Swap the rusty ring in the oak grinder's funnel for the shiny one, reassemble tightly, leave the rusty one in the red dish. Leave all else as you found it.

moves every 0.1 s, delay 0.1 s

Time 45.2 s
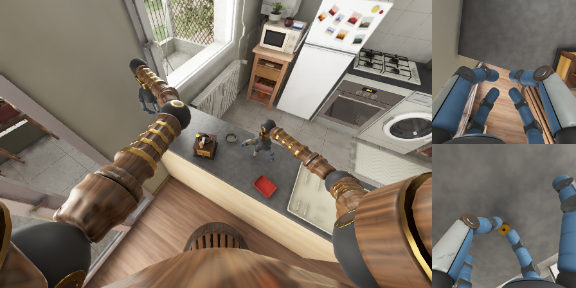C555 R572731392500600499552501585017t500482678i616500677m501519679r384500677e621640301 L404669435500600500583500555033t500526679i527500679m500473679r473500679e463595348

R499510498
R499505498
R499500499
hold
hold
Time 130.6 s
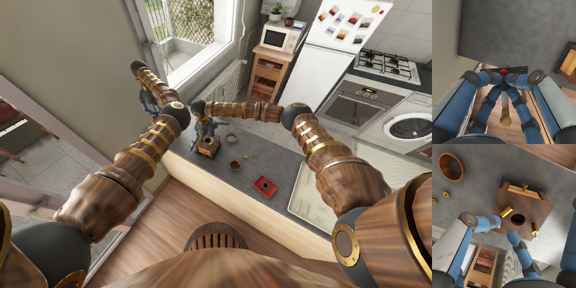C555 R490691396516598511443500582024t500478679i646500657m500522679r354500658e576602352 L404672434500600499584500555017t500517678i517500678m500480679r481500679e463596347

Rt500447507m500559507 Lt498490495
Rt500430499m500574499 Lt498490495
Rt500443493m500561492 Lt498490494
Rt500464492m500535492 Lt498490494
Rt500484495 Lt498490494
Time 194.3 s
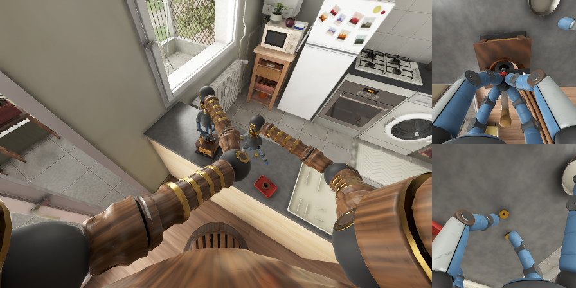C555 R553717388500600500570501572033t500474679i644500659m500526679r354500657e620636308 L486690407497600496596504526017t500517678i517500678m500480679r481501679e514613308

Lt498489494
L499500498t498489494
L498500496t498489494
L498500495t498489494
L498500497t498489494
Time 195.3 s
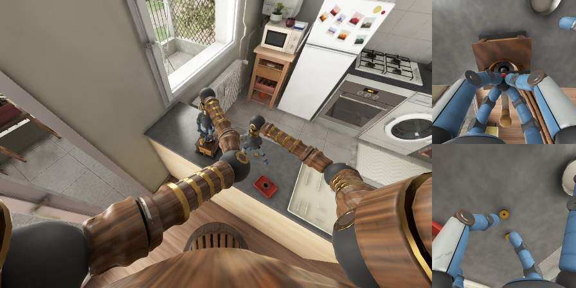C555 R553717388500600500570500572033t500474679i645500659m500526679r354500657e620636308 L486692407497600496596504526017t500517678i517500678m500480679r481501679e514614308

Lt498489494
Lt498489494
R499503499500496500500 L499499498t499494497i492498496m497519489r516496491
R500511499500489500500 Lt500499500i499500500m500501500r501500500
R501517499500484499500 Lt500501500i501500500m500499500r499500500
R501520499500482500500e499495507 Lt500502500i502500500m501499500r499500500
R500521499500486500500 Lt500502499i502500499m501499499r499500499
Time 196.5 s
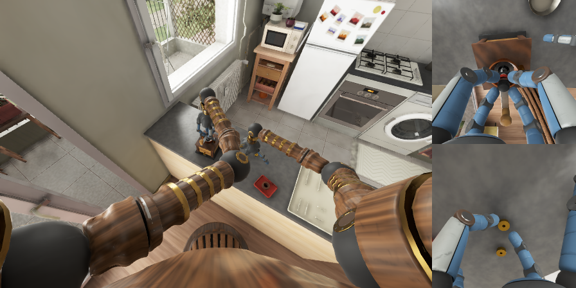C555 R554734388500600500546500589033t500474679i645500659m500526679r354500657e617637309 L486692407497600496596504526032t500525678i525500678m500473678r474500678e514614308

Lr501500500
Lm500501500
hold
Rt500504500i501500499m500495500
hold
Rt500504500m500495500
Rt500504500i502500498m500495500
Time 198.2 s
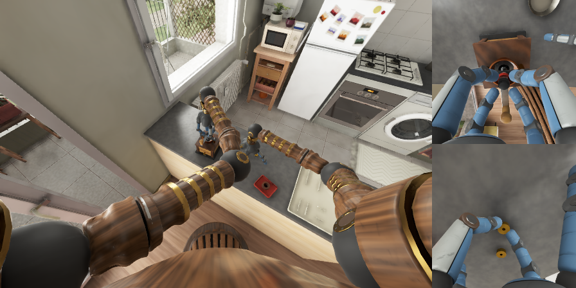C555 R554733388500600500546500589017t500481678i633500668m500518678r364500665e618636309 L486689407497600496596504527034t500527678i527500678m500473679r473500679e515613308

R499455498i493500504r508500505e510486506 L490467501
R500449499499499500500i495500503r508500504e511483508 L474474508500500499500
R500447500i496500502r508500504e511481510 L460483513
R498446500i496500502r507500504e510480510 L452492516
R496446500500499500500e507480512 L450497517501500500500
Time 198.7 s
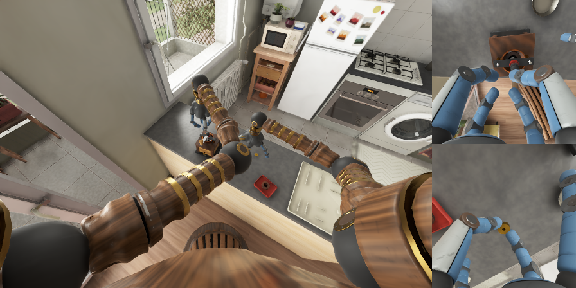C555 R554708388500600500545500589017t500481678i625500673m500518678r377500673e624628312 L476674411498600497596503526034t500527678i527500678m500473679r473500679e513607314

R493446501i496500502r504500503e504480515 L450498516
R483452503499499500500i496500502r505500502e495481522 L451498514
R470461507e483484530 L452497515501500499500
R458473511e472488535 L451498516
R451487514i498500501e464493535 L450498516
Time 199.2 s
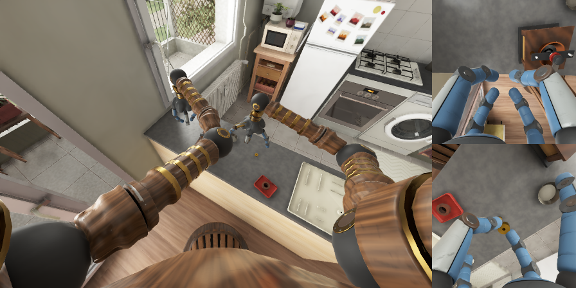C555 R547682390500600500544500590017t500481678i619500676m500518678r384500677e624618321 L450673420499600498596502526034t500527678i527500678m500473679r473500679e498605328

R448495515500499500500e460495533 L450498516501500500500
R447498514e458495530 L451498515
R448499513501499500500e457494528 L451497515502500500500
R449499512e456494526 L452497515
R449499513e454493524 L457497513
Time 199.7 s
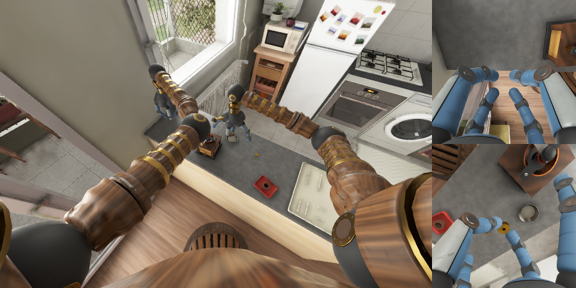C555 R517679398501600499543501590017t500481678i618500677m500518678r385500677e600614340 L421672430499600499596501526034t500527678i527500678m500473679r473500679e475601342

R448499514501499501500e452492522 L464498510
R448499514e450491520 L473498508502500499500
R449499514501499500500e449490517 L483498504
R451501513e448490514 L492498501
R454506512501499501500e450492510
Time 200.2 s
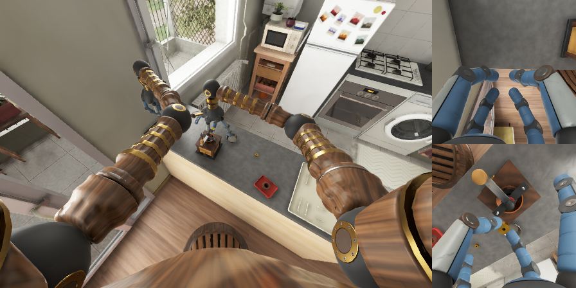C555 R492679406501600499542501591017t500481678i618500677m500518678r385500677e579610348 L407672435500600500596500526034t500527678i527500678m500473679r473500679e464598346

R465512509
R483518504
R496516501
R501508499
R502501499
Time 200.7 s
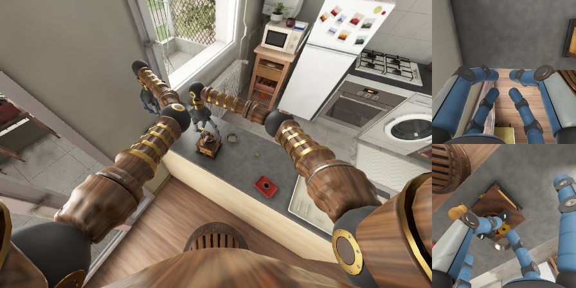C555 R476686410500600499541501591017t500481678i618500677m500518678r385500677e562609350 L406672435500600500596500526034t500527678i527500678m500473679r473500679e464598346

hold
L500499498
hold
hold
R502499499 L501499498
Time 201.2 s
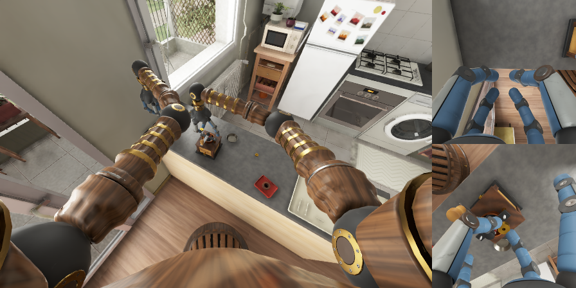C555 R476686410500600500541500591017t500481678i618500677m500518678r385500677e562610350 L406672435500600500596500526034t500527678i527500678m500473679r473500679e463598346

hold
hold
hold
hold
R500506499
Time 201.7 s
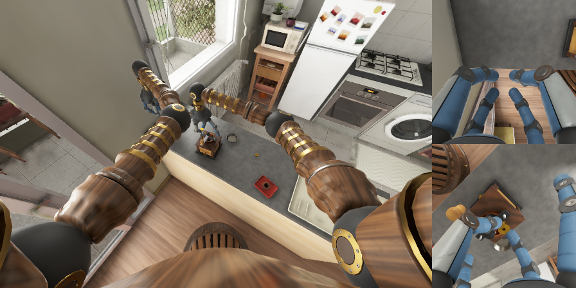C555 R476686411500600500541500591017t500481678i618500677m500518678r385500677e562610350 L406672435500600500596500526034t500527678i527500678m500473679r473500679e463598346

R500513500
R500515499
R500513498
R501507498
R501501498
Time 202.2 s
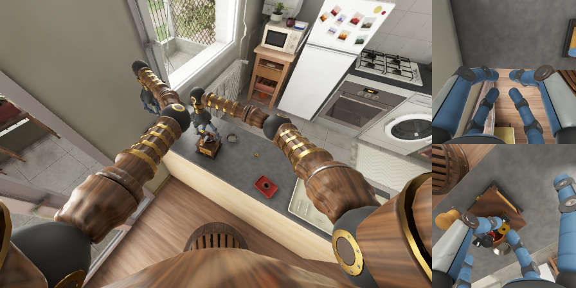C555 R476693411500600499541501591017t500481678i618500677m500518678r385500677e561612349 L406672435500600500596500526034t500527678i527500678m500473679r473500679e464598346

hold
hold
R501501499
R501503499
R500503498
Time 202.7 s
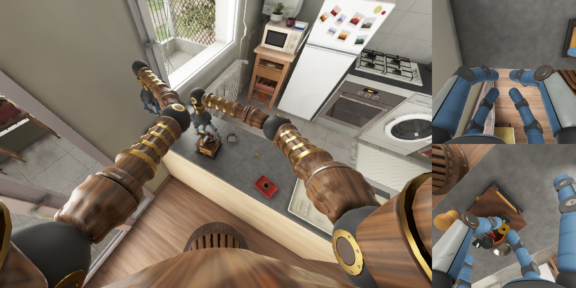C555 R476694411500600499541501591017t500481678i618500677m500518678r385500677e560613349 L406672435500600500596500526034t500527678i527500678m500473679r473500679e463598346

R500502498e495496502
R501502499e495496502
R501502499
R500503498
R500502498
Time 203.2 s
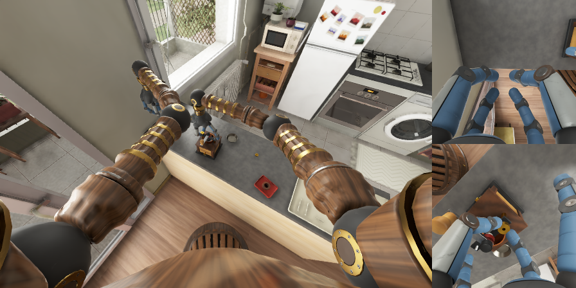C555 R476696411500600500541500591017t500481678i618500677m500518678r385500677e560613349 L406672435500600500596500526034t500527678i527500678m500473679r473500679e463598346

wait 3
Ri499500500m499487493
hold
Rt500504498m499493497
Rt500499500i501500500m501500500
Rm500501500
Rt500498500m500501500
Rt500498500m500502500
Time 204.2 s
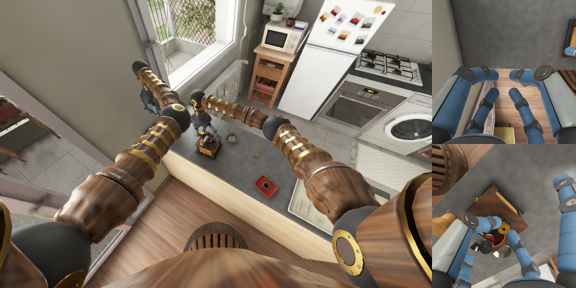C555 R476696411500600500541500591021t500480678i618500677m500520679r385500677e560613349 L406672435500600500596500526034t500527678i527500678m500473679r473500679e463598346

R501499499t500497500i502500499m500503499r498500499
Rt500499500i504500498m500503499r496500498
Rt500499500i509500495r490500495
R502499500i515500491r485500492
R503500503t500499501i519500487r480500488
R500500508i515500489
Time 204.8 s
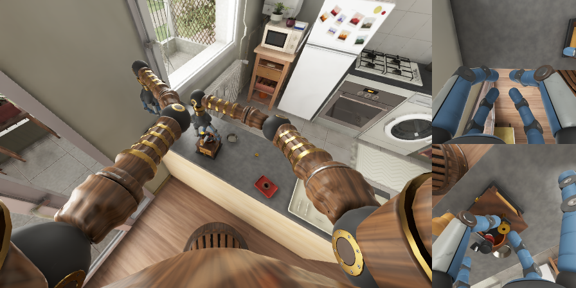C555 R477696411500600500541500591027t500477678i630500670m500524678r373500670e560613349 L406672435500600500596500526034t500527678i527500678m500473679r473500679e463598346

R493500513t500499500i511500491r490500493
R487499505r493500495
R485499485t500504498
R494500477i502500499r496500497
R511499486i502500499r498500498
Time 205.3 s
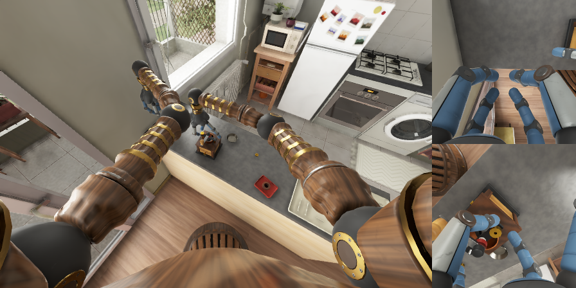C555 R472697410500600499541501591028t500476679i644500659m500524678r357500660e556613348 L406672435500600500596500526034t500527678i527500678m500473679r473500679e464598346

R521498493t500499500i501500499r498500498e517502499
R521499487m496499500e519503498
R518500492i501500499
R516500512i503500497m496495498
R507499521i503500497m499497499
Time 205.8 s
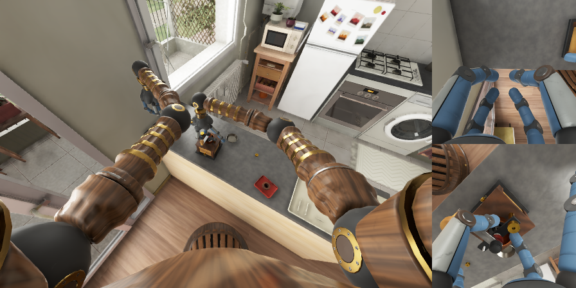C555 R479697407500600500541500591031t500475678i642500661m500526679r355500658e565615347 L406672435500600500596500526034t500527678i527500678m500473679r473500679e463598346

R490499511i504500496m500499500
R480500504i503500497r499500500
R480499511t500502500i503500497
R484498505t500504499
R485498485t500505499i503500497m501500500e492499500
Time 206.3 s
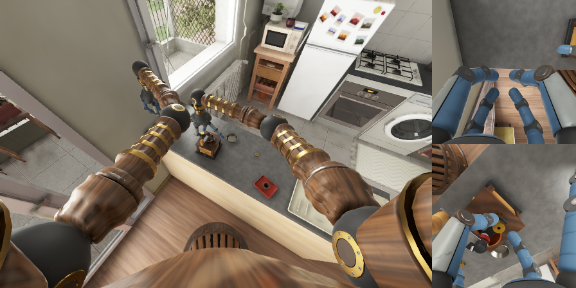C555 R475697415500600499541501591032t500472680i641500662m499524679r354500657e556612349 L406672435500600500596500526034t500527678i527500678m500473679r473500679e463598347

R494499477i503500497
R512499486t500499500i506500494
R521499492t500499500
R520499487m496500500
R517500492m495497499
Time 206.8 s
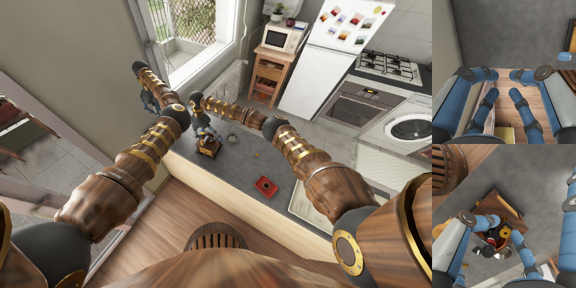C555 R476697409500600500541500591032t500476679i640500663m505527680r354500658e561614348 L406672435500600500596500526034t500527678i527500678m500473679r473500679e464598346

R516500512m495494498
R507499520m498497499e487489507
R491499510m500499499
R481500505m501500500
R481499512
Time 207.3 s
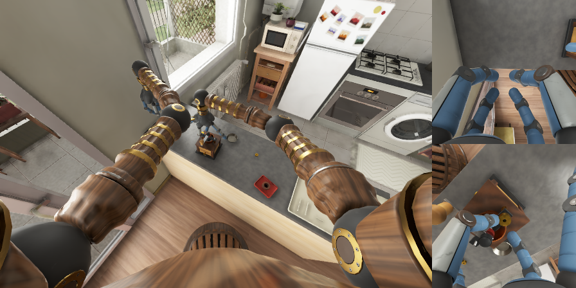C555 R478697412500600499541501591030t500474680i640500663m499523679r354500658e559613349 L406672435500600500596500526034t500527678i527500678m500473679r473500679e463598346

R484499505
R485499485t500505498
R494499476t500502499
R511498486e513503499
R521498493t500499500
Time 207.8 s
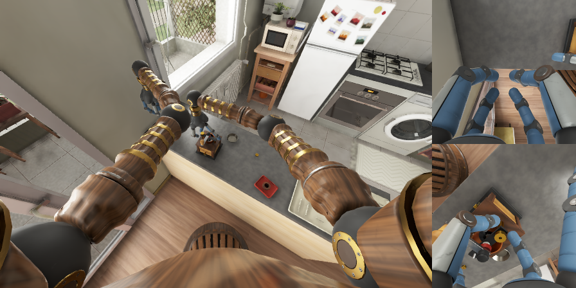C555 R472697409500600499541500591028t500477679i640500663m500524679r354500658e557613348 L406672435500600500596500526034t500527678i527500678m500473679r473500679e464598346

R521499487
R518500492m495496498
R516500512m496494497
R507499521m499497498
R490499511m501500500
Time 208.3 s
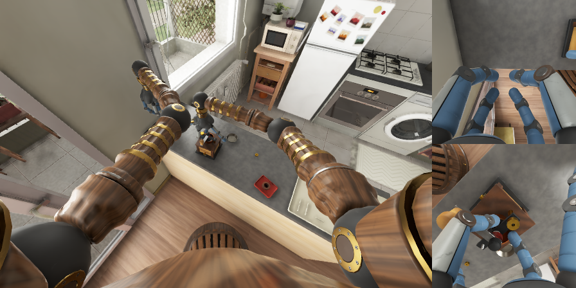C555 R481697411500600500541500591028t500476679i640500663m499524678r354500658e563614348 L406672435500600500596500526034t500527678i527500678m500473679r473500679e463598347

R480500504
R481499511t500502500
R484498505t500504499e476490504
R485498485e491499500
R495499477e505506497
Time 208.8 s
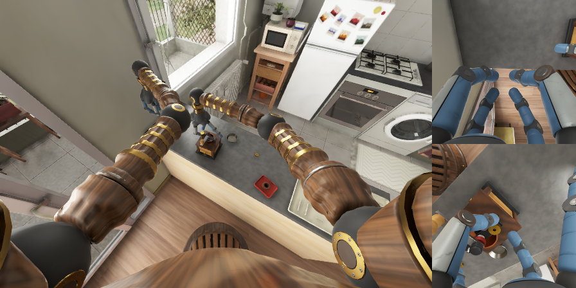C555 R474697415500600499541501591029t500475679i640500663m500524679r354500658e555611349 L406672435500600500596500526034t500527678i527500678m500473679r473500679e464598346

R512500486e513506498
R521498492t500499500
R520499487
R517500493m495496499
R516500512m495494498
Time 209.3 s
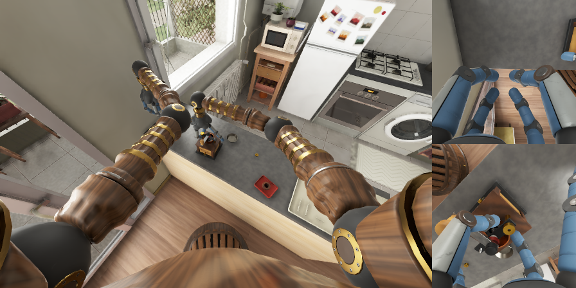C555 R477696407500600500541500591033t500476679i640500663m503529680r354500658e564615347 L406672435500600500596500526034t500527678i527500678m500473679r473500679e463598346

R507499520m498497499
R490499510m501500500
R481500504
R481499512t500502500
R484499506t500504499e475490504
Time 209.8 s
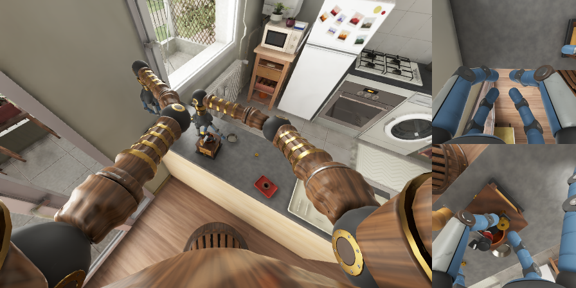C555 R476697414500600499541501591032t500472680i640500663m500524679r354500658e556612349 L406672435500600500596500526034t500527678i527500678m500473679r473500679e463598347

R485498485t500505498e492498500
R494499476t500502499
R512499486
R519498498t500499500
R514499503
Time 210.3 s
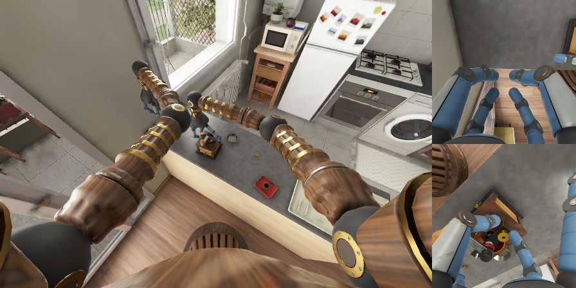C555 R473697409500600500541500591028t500477679i640500663m503525679r354500658e559614348 L406672435500600500596500526034t500527678i527500678m500473679r473500679e464598346

R505500503m496498499
hold
hold
Rm501500500
Rm501500500
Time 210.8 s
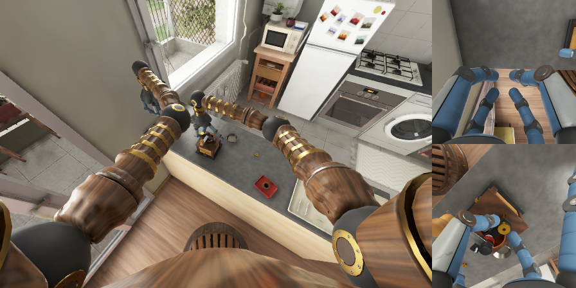C555 R476697411500600500541500591029t500476679i640500663m499524679r354500658e560614348 L406672435500600500596500526034t500527678i527500678m500473679r473500679e464598346

R502499500
R503499503
R499499508
R492499514
R487499505
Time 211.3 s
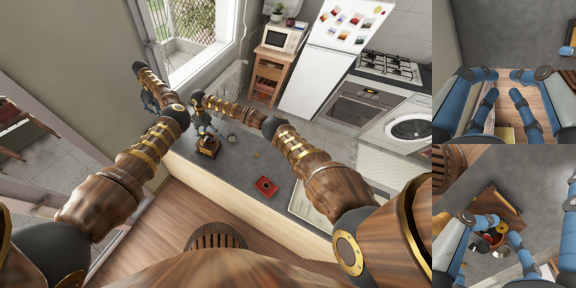C555 R476697413500600499541501591030t500474679i640500663m500524679r354500658e558613349 L406672435500600500596500526034t500527678i527500678m500473679r473500679e463598346

R485499484t500504499e491499501
R494499476t500502500
R511498487
R521499492
R521500487t500499500
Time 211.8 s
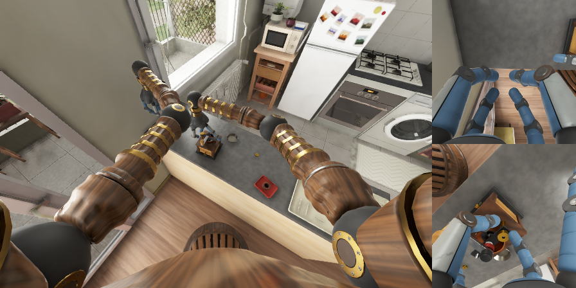C555 R473697409500600500541500591028t500476679i640500663m503524679r354500658e559613348 L406672435500600500596500526034t500527678i527500678m500473679r473500679e464598346

R518500493
R516500512m494494498
R507499520m498497499
R490499510
R480500502m501500500
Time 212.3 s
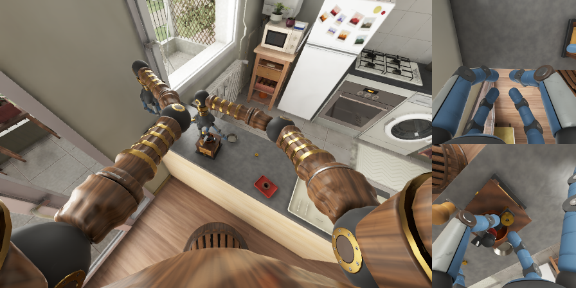C555 R481697412500600499541501591029t500475679i640500663m499524679r354500658e563614348 L406672435500600500596500526034t500527678i527500678m500473679r473500679e463598346

R480499507t500502499e471490505
R484499503t500503499e477491504
R488498490
R498499483
R511499488
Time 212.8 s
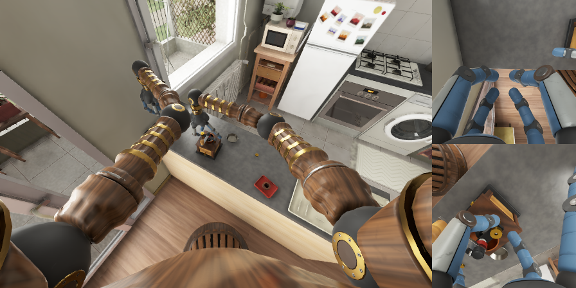C555 R472697412500600499541501591028t500476679i640500663m500524679r354500658e555612349 L406672435500600500596500526034t500527678i527500678m500473679r473500679e464598346

R519499491
R519499489
R516500494m497498499
R512500507
R503499513
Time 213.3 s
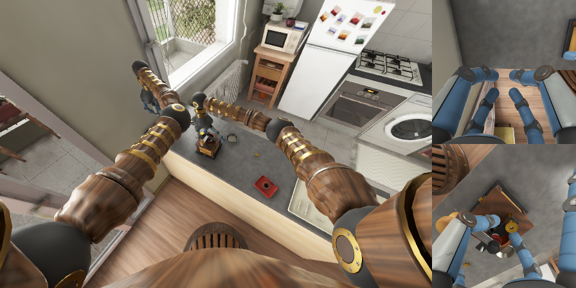C555 R480697408500600500541500591029t500476679i640500663m500525679r354500658e564615347 L406672435500600500596500526034t500527678i527500678m500473679r473500679e463598346

R490499508
R483499505e474490506
R482498509
R486498504t500501499
R489499490
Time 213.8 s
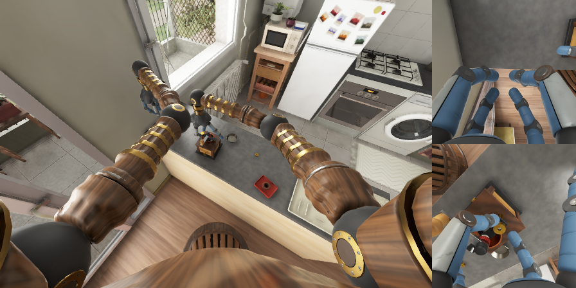C555 R475697414500600499541501591030t500475680i640500663m500524679r354500658e556612349 L406672435500600500596500526034t500527678i527500678m500473679r473500679e463598346

R498499484
R511499488
R518499491
R519499489
R516500494
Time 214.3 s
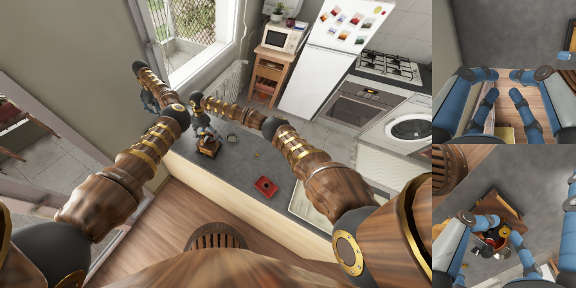C555 R476697409500600500541500591031t500476678i640500663m502527680r354500658e563615347 L406672435500600500596500526034t500527678i527500678m500473679r473500679e463598346

R512500507m498497499
R503499513
R490499508e480490506
R483499505
R483498509
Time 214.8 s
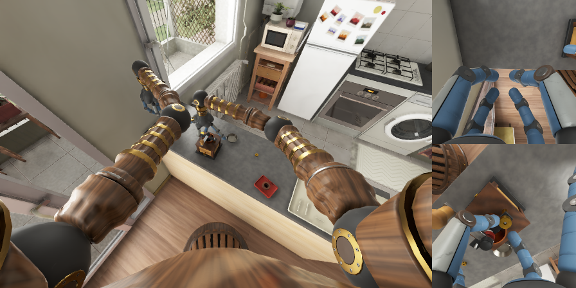C555 R478697412500600499541501591029t500475679i640500663m500524679r354500658e561613348 L406672435500600500596500526034t500527678i527500678m500473679r473500679e463598346

R486498504
R489499490
R498499484
R511499488
R518499491
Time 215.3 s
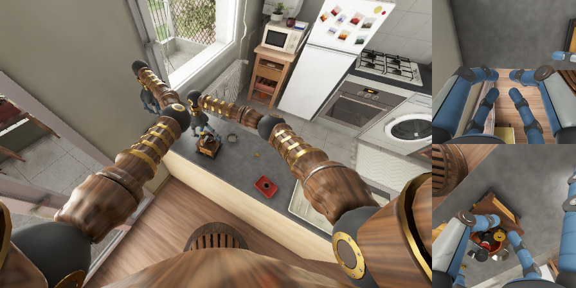C555 R472697410500600500541500591029t500476679i640500663m500524679r354500658e556613348 L406672435500600500596500526034t500527678i527500678m500473679r473500679e464598346

R519499489
R516500494
R512500506e500494503
R503499512
R491498509
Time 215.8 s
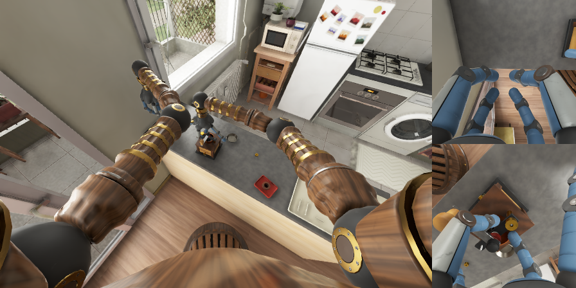C555 R480697410500600500541500591029t500476679i640500663m500524679r354500658e563614348 L406672435500600500596500526034t500527678i527500678m500473679r473500679e463598346

R483499505
R483499509
R486499504
R489499490
R498499484501496500500
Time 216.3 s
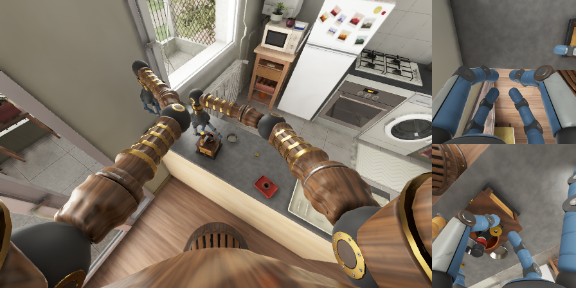C555 R473697413500600499541501591029t500476679i640500663m500524679r354500658e555612349 L406672435500600500596500526034t500527678i527500678m500473679r473500679e464598346

R511499489501488500500
R515498496500483500500
R511500501499481500500e502494503
R504500502500474500500e497486507
R501499501500463500500e496485507
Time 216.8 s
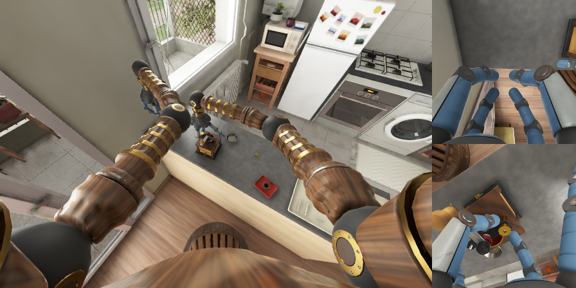C555 R476697410500600500519500598029t500476679i640500663m500524679r354500658e559612349 L406672435500600500596500526034t500527678i527500678m500473679r473500679e463598346

R500499499500463500500
R500499498500479500500
R501499498500494500500
hold
R501499499
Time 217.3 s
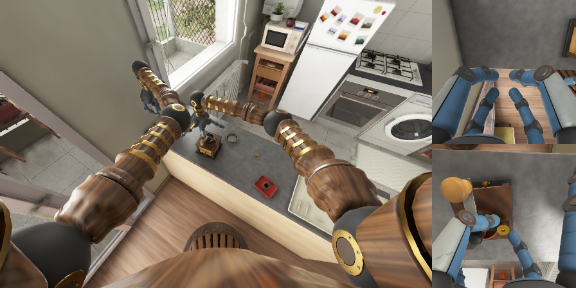C555 R476698411500600500473500596029t500476679i640500663m500524679r354500658e560608351 L406672435500600500596500526034t500527678i527500678m500473679r473500679e464598346

Rt500504500m500495500
hold
Rt500504500m500495500
Rm500494499
Rt500501500m500499499
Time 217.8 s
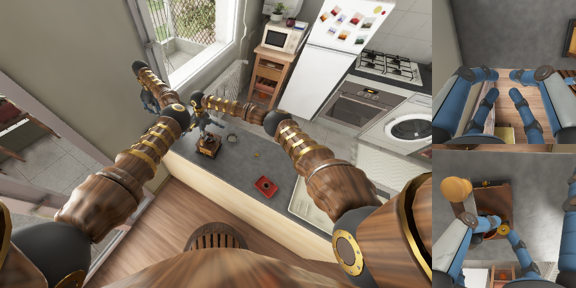C555 R476698411500600500473500596021t500479679i640500663m500520679r354500658e560608351 L406672435500600500596500526034t500527678i527500678m500473679r473500679e463598346

Rt500508496i504500496m500488493r502500501
Rt500517490i501500499m500476484r505500504
Rt500524484i497500502m500465475r508500506
R501499499500505500500t500523485i495500504m500467477r508500506
R501498499500517500500i495500504r508500506
R501498498500526500500i497500502m501468478r508500506e495502499
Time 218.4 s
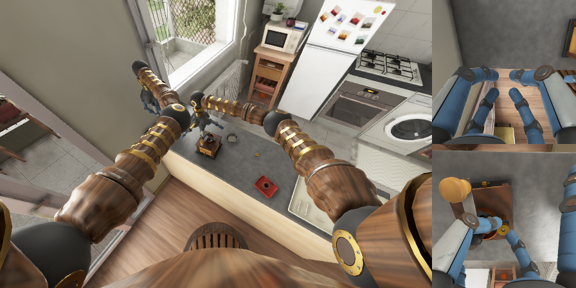C555 R476698411500600500479500598016t500482678i633500668m499517678r363500664e560609350 L406672435500600500596500526034t500527678i527500678m500473679r473500679e464598346

R501498498500529500500i498500501r508500505
R501498499500530500500i498500501r508500505
R500498498500530500500i497500502r508500505e494504498
R501498498500530500500i495500503r508500505
R501498498500530500500r509500504
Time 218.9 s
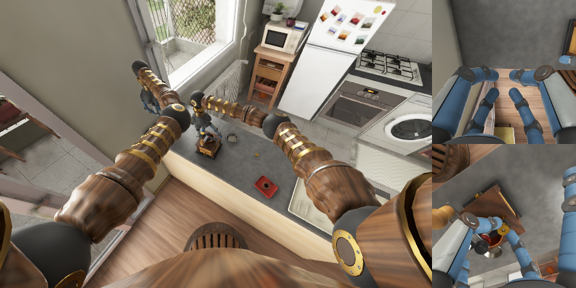C555 R476698411500600499530500595016t500482677i629500671m499517678r373500671e560611349 L406672435500600500596500526034t500527678i527500678m500473679r473500679e464598346

R500498498500530500500r508500504e494503498
R500498498501530500500i497500501r506500503
R500498498501530500500
R501498498500530500500i497500502
R500498498500525500500i495500502e494501499
